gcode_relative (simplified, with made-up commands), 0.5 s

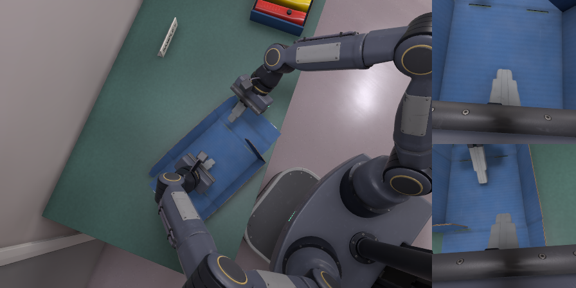R 503 -44 89, 9 70 -70, 99 -13 0, 0. L 475 98 17, -7 -58 -81, -99 12 0, 0. Base. Camera 375 175 972, 13 -14 -98, -77 -64 -1

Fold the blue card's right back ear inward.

T1 G91 G1 X69.1 Y-44.7 Z-23.8 A0.0 B-0.1 C-3.4 S0.0
